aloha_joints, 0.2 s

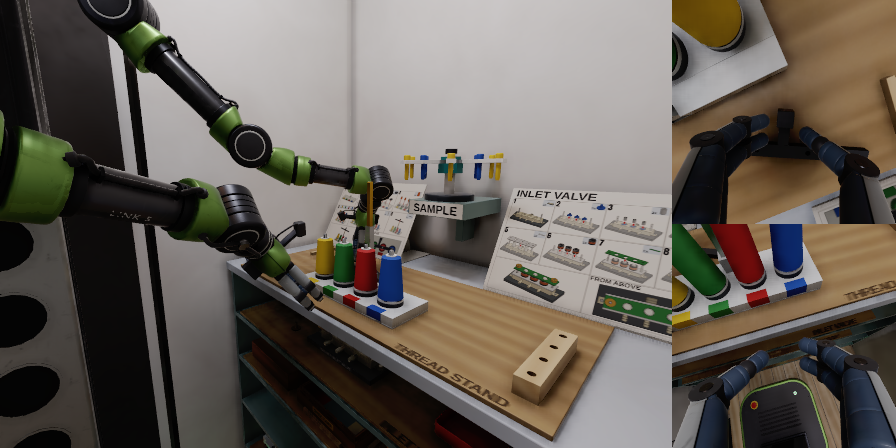R joints -16 -52 124 49 -29 69, 276 -161 87, 62 -9 -78, -19 -98 -4, 32, tips 0 -25 146, 12 24 147, -12 24 146. L joints -28 36 45 -40 -89 -92, 596 27 64, -15 9 -98, 50 87 0, 32, tips 0 25 146, 12 -24 147, -12 -24 146. Torso joints 757. Base. Camera -43 -630 327, 63 75 -18, 76 -64 -1
[-0.490, 0.627, 0.778, -0.702, -1.558, -1.599, 0.26, 0.000, 0.025, 0.146, 0.012, -0.024, 0.147, -0.012, -0.024, 0.146, -0.286, -0.902, 2.166, 0.848, -0.508, 1.210, 0.26, 0.000, -0.025, 0.146, 0.012, 0.024, 0.147, -0.012, 0.024, 0.146, 0.757, 0.000, 0.000, 0.000]

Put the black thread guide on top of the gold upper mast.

[-0.488, 0.624, 0.759, -0.702, -1.542, -1.582, 0.26, 0.000, 0.026, 0.145, 0.012, -0.024, 0.146, -0.012, -0.024, 0.146, -0.281, -0.902, 2.167, 0.851, -0.512, 1.205, 0.25, 0.000, -0.025, 0.146, 0.012, 0.024, 0.147, -0.012, 0.024, 0.146, 0.757, 0.000, 0.000, 0.000]
